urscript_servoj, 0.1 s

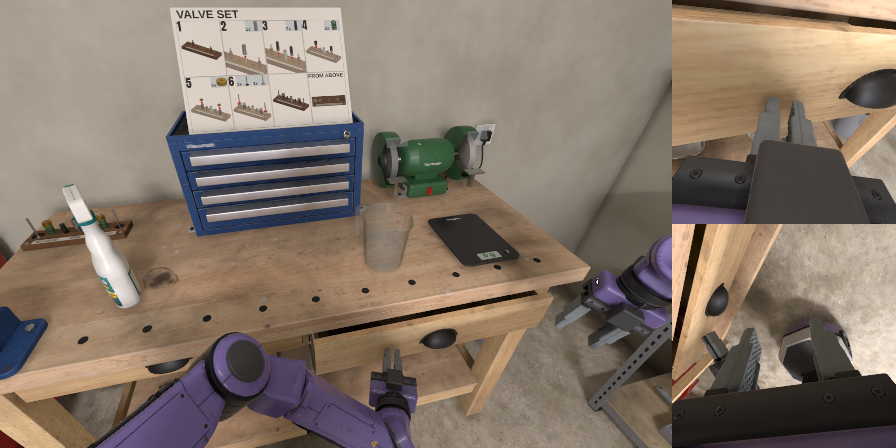R joints 91 64 92 81 -47 -100 -110, 573 -367 942, 10 25 -96, -36 -89 -27, 51. L joints 74 -4 50 75 -150 -98 160, 581 -41 753, 98 2 -20, 2 -100 0, 13. Torso joints 703. Base. Head 10 35. Camera 135 15 1436, 81 14 -57, 18 -98 0
servoj([1.5902, 1.1091, 1.6130, 1.4190, -0.8213, -1.7491, -1.9122]) # right
rq_move(117) # right
servoj([1.2861, -0.0725, 0.8652, 1.3024, -2.6243, -1.7057, 2.7980]) # left
rq_move(220) # left
set_torso([0.703])
set_base([0.000, 0.000, 0.0000])
set_head([0.1762, 0.6094])

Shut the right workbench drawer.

servoj([1.5895, 1.1049, 1.6127, 1.4129, -0.8204, -1.7498, -1.9139]) # right
servoj([1.2898, -0.0821, 0.8247, 1.2179, -2.6666, -1.6279, 2.8055]) # left
set_base([0.000, 0.000, 0.0003])
